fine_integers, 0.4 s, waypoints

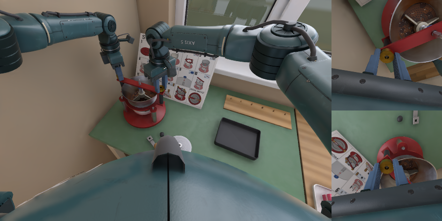R 537 26 209, 0 -1 -100, -67 74 0, 27. L 613 212 208, -1 1 -100, -88 -48 0, 29. Base. Head 1 53. Camera 104 1 622, 61 1 -79, 1 -100 0
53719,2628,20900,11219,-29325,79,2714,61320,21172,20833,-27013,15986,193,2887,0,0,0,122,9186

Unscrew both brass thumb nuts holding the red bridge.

53719,2626,20900,11254,-29318,75,3714,61319,21072,20833,-27031,15956,191,4387,-15,0,0,123,9173
